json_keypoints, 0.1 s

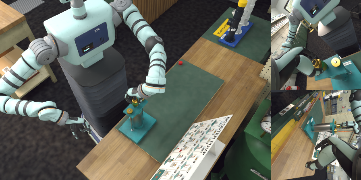R 397 -309 163, 55 -15 -82, 27 96 1, 32, tips 13 8 105, 13 70 106, 5 37 62. L 469 -48 265, 0 0 -100, 86 52 0, 23, tips 12 -21 104, 18 -58 106, 3 -55 105. Base. Camera 949 -385 1144, -48 35 -80, 64 76 -5
{"right": {"points": [330.9, -290.7, 261.7, 390.4, -333.8, 163.3, 404.3, -283.3, 163.5], "thumb": [12.9, 8.5, 104.6], "index": [13.0, 70.0, 105.5], "middle": [5.2, 36.7, 62.2]}, "left": {"points": [469.7, -47.4, 385.3, 487.4, -36.6, 265.2, 451.0, -58.7, 265.4], "thumb": [11.8, -21.1, 104.3], "index": [17.6, -57.6, 105.6], "middle": [3.5, -55.1, 105.4]}, "base": [0.0, 0.0, 0.000]}

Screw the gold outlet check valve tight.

{"right": {"points": [330.7, -290.6, 261.7, 390.3, -333.6, 163.3, 404.2, -283.4, 163.6], "thumb": [12.7, 8.6, 104.6], "index": [13.0, 70.2, 105.5], "middle": [5.2, 36.7, 61.9]}, "left": {"points": [469.4, -46.9, 385.3, 485.9, -31.6, 265.4, 452.0, -60.6, 265.3], "thumb": [12.3, -19.6, 104.3], "index": [17.5, -59.1, 105.4], "middle": [3.5, -56.5, 105.4]}, "base": [0.1, 0.0, 0.000]}
